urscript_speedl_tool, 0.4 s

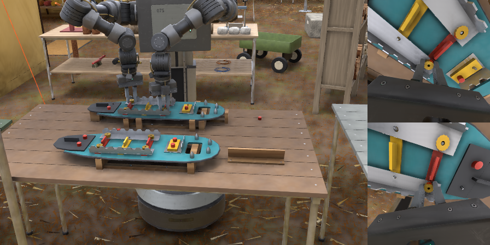R -261 660 1747, 0 100 0, -94 0 -35, 21. L -106 660 1631, 0 100 0, 94 0 35, 21. Base. Camera 734, -1 41 91, 100 3 0

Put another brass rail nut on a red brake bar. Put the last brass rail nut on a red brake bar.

speedl(in_tool([0.000, 0.000, 0.000, 0.00, 0.00, 0.02]), a=5) # right
rq_move(171) # right
speedl(in_tool([0.000, 0.000, 0.000, 0.00, 0.00, 0.02]), a=5) # left
rq_move(171) # left
set_base([0.000, 0.000, 0.000])
